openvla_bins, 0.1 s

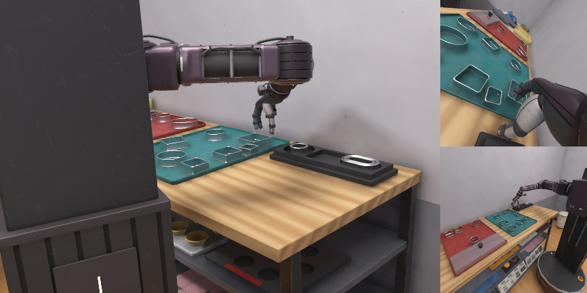R 130 -55 1331, 5 95 29, -45 -24 86, 57, tips 13 4 104, 20 74 105, 5 74 105, -9 34 55, -18 33 50. Base. Camera 428, -5 -96 -29

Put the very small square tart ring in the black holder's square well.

121 128 131 128 114 124 181 128 128 128 128 128 128 128 128 128 128 128 128 128 128 128 128 128 128
